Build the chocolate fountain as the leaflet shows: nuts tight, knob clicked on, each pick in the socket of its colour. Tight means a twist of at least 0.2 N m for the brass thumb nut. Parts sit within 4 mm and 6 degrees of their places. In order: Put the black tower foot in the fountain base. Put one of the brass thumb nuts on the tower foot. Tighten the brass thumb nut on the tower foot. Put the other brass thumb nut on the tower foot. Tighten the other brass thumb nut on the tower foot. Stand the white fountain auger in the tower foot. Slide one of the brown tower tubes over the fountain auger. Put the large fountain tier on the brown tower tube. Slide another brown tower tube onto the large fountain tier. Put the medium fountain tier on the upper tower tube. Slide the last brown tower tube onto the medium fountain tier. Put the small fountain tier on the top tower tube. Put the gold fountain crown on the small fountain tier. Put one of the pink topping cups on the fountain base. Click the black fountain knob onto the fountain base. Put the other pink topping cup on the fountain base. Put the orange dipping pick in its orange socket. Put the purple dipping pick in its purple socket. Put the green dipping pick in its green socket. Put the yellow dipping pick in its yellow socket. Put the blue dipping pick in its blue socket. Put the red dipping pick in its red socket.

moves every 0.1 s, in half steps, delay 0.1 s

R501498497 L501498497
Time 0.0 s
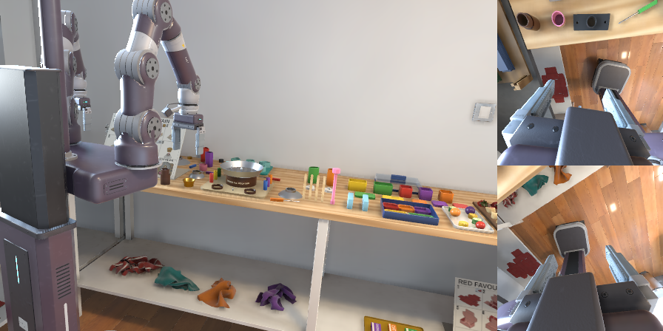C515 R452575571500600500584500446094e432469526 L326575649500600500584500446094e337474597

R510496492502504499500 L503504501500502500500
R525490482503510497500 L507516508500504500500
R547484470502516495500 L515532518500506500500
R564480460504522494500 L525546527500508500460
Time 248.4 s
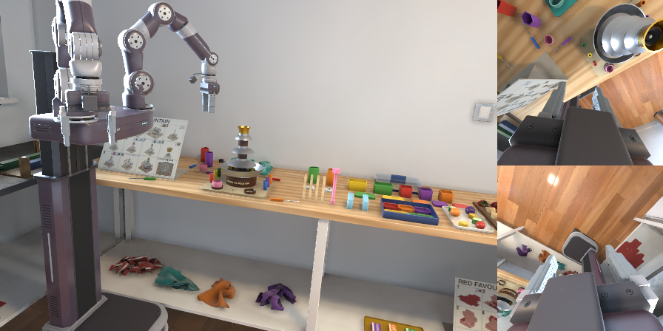C515 R402553483500600500412500452094e376454531 L458554682500600500550500414053e410455654

hold
L498510514501510502484
Re500502500 L501524533502520506500e531506526
L505538550503528510500
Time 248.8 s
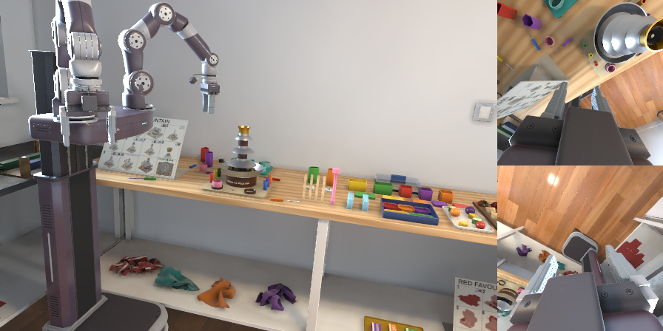C515 R402554483500600500412500452094e376454531 L458555683500600501546501411037e411456654

L506546562504534512500
L506550567506536511500
L504548566506538511500
L504546566506538511500
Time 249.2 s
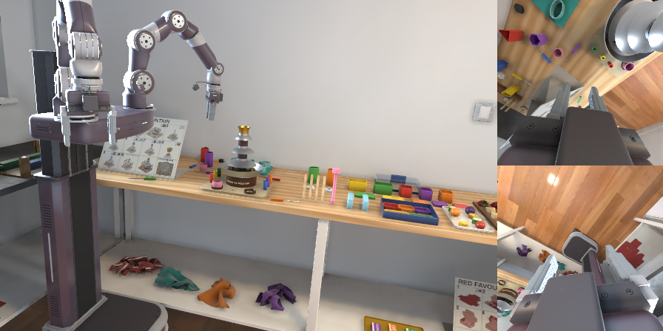C515 R402553483500600500412500452094e376454531 L459565696492600504524506403037e421461663

L504544566506538511500
L506546567508538509500
L506546567509538511500
L506546567507538512500
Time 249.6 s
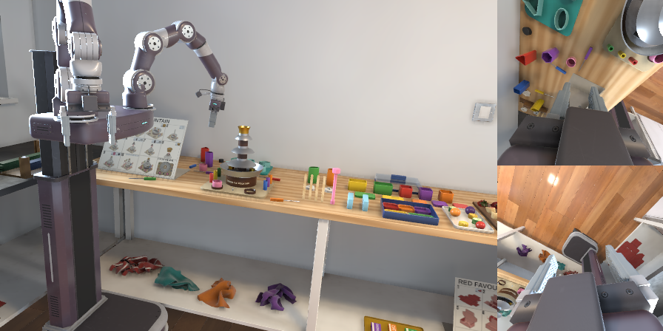C515 R402553483500600500412500452094e376454531 L460575710486598511496510401037e429469672

L507544566506538511500
L506544567506538511500
L506544567506538511500
L508544568508538509500
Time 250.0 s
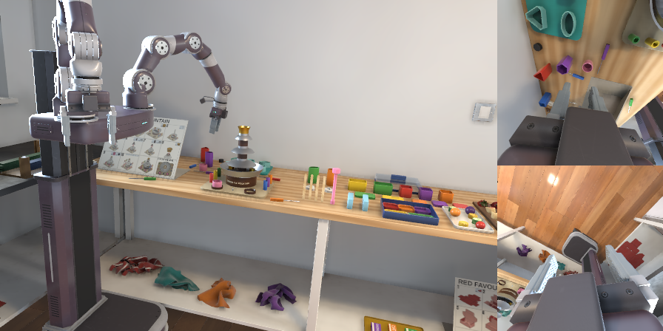C515 R402553483500600500412500452094e376454531 L462583722482597517472512405037e435479680

L508546568508540509500
L507546566509540511500
L507544566507538512500
L507544566506538511500
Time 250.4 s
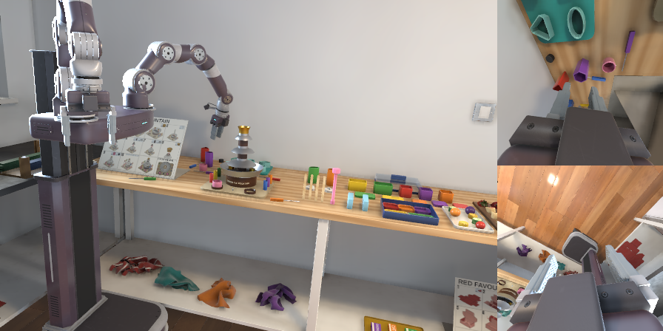C515 R402553483500600500412500452094e376454531 L464595738480594528443512419037e439491688

L508544568508538509500
L508544568508538509500
L509544565506538511500
L509546565506538511500
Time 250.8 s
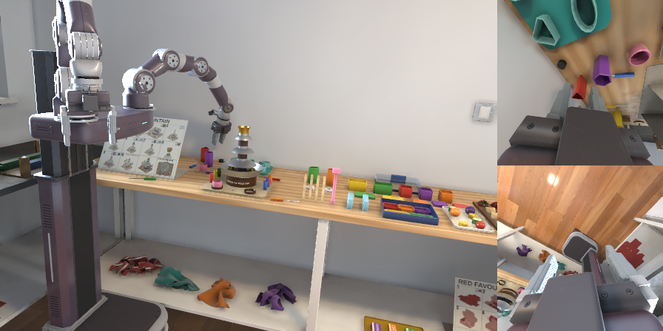C515 R402553483500600500412500452094e376454531 L466603750481592535425509435037e441504694

L509546565508538509500
L509546562508538509500
L509546559508538509500
L506544546508532509500
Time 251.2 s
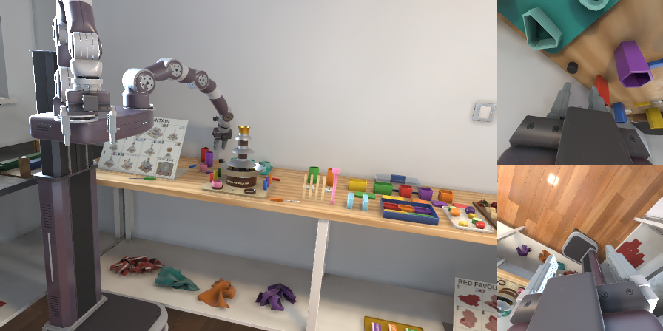C515 R402553483500600500412500452094e376454531 L468615765484589544408503461037e441518699

L505538532505524506500
L504526515504514502500
L502516506503506500500
L500506500
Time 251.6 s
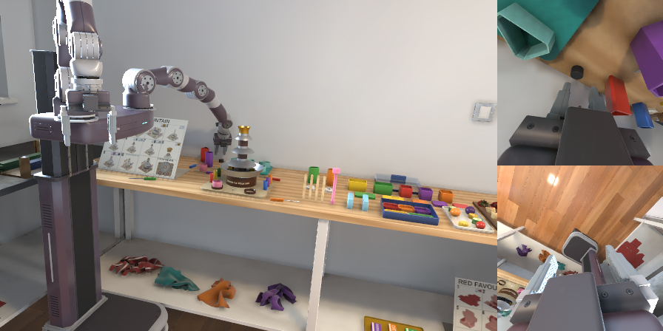C515 R402553483500600500412500452094e376454531 L469622771487587548403500475037e440530701

hold
hold
hold
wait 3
L499496496
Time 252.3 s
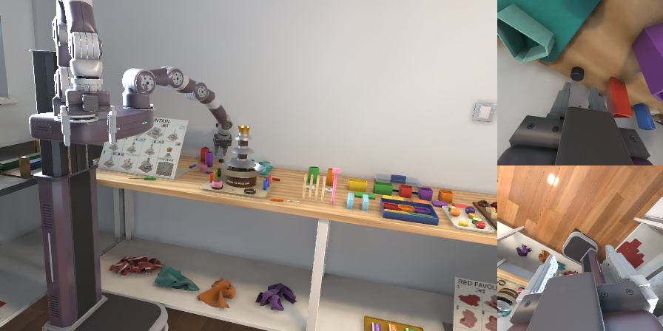C515 R402553483500600500412500452094e376454531 L469623771487587548403500475037e440532701

hold
L499496498
hold
L502502506
L511508514
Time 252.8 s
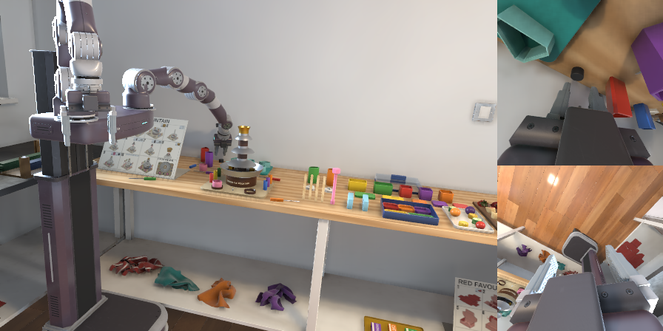C515 R402553483500600500412500452094e376454531 L469623771487587548403500475037e440532701

L511516514
L505522506
L500526500
L499528498
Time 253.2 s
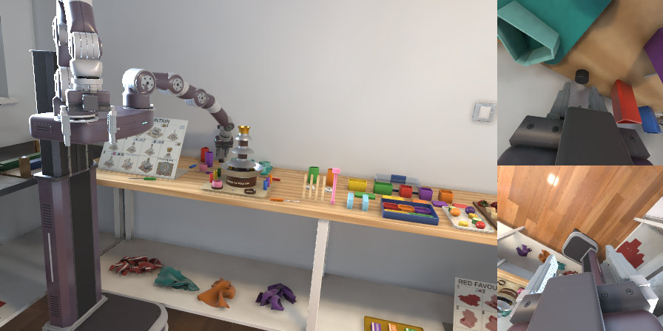C515 R402553483500600500412500452094e376454531 L471626773487587548403500475037e440540701

L499526498
L499520498
L499512498
hold
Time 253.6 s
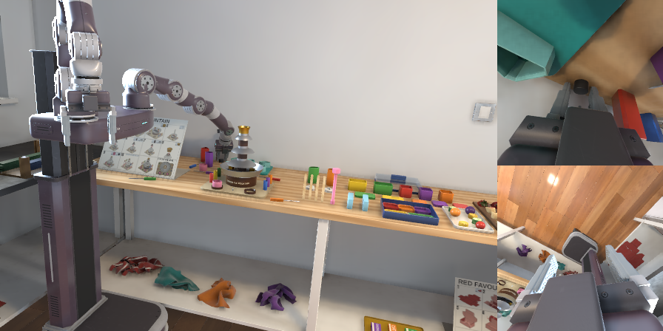C515 R402553483500600500412500452094e376454531 L471632773487587548403500475037e439549700

hold
L499498498500500500463
hold
hold
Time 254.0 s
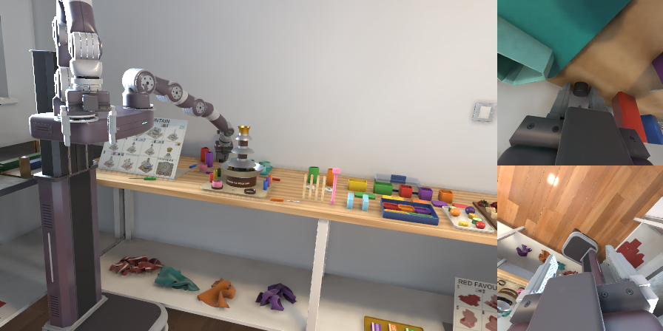C515 R402553483500600500412500452094e376454531 L471633773487587548403500475035e438550699

hold
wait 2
L497486500
L499472498
L502446496499498498500
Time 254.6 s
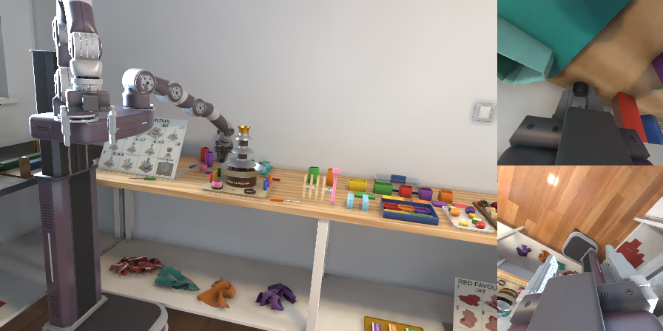C515 R402553483500600500412500452094e376454531 L471633773487587548403500475027e439549700

L504426486499496496500
L508414465496488488500
L512416442492478483500
L512430426491470482500
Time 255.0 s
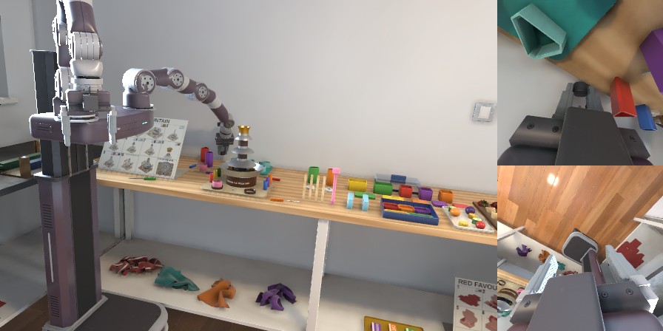C515 R402553483500600500412500452094e376454531 L472621772489587548404503473027e441529701

L510448420488468482500
L507464417488466482500
L503472415488464482500
L499478416489464483500
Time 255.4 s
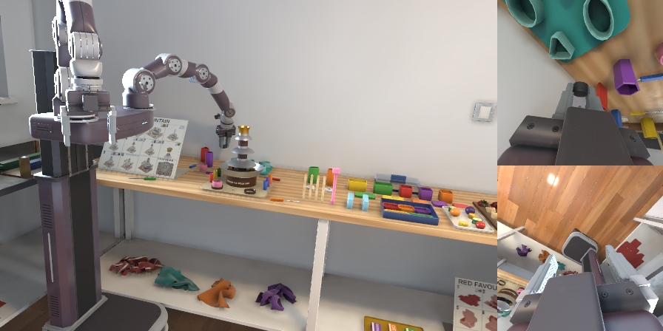C515 R402553483500600500412500452094e376454531 L475608755492592539414514451027e442510695

L497482417487464484500
L495486417487464487500
L492488419487462487500
L490490421488462489500
